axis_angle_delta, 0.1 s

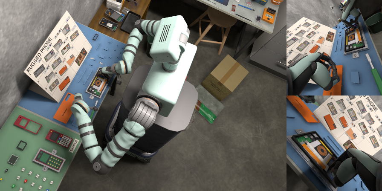R 321 -27 829, 0 0 -100, 100 7 0, 0, tips 17 37 67, 15 40 105, 5 37 63. L 374 198 862, 0 0 -100, -64 77 0, 0, tips 15 -35 88, 18 -43 89, 5 -37 51. Base. Camera 80 625 2297, -1 -40 -92, -91 -38 17

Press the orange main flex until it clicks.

right position: 0.0 0.0 0.7; thumb: 0.1 0.0 0.1; index: 0.0 0.0 0.0; middle: 0.0 0.0 0.0
left position: 0.0 0.0 0.0; thumb: 0.0 0.3 0.1; index: 0.0 -0.3 0.2; middle: 0.0 0.0 0.2
base: 0.0 0.0 0.0
